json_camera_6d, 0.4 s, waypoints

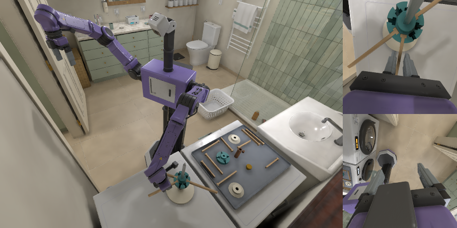R -561 -286 887, -4 71 70, -88 -36 32, 94. L -19 367 863, 24 59 77, 44 64 -63, 22. Base. Camera 1022, 4 -71 -70
{"right": {"position": [-0.561, -0.286, 0.887], "rotation": [-0.476, 0.606, -0.638, -0.879, -0.358, 0.316], "gripper": 0.094}, "left": {"position": [-0.019, 0.367, 0.863], "rotation": [0.867, -0.487, 0.102, 0.436, 0.644, -0.629], "gripper": 0.022}, "base": [0.000, 0.000, 0.000]}

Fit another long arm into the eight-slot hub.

{"right": {"position": [-0.561, -0.286, 0.887], "rotation": [-0.475, 0.606, -0.638, -0.879, -0.357, 0.316], "gripper": 0.094}, "left": {"position": [-0.015, 0.309, 0.871], "rotation": [0.866, -0.472, 0.165, 0.464, 0.636, -0.617], "gripper": 0.022}, "base": [0.000, 0.000, 0.000]}
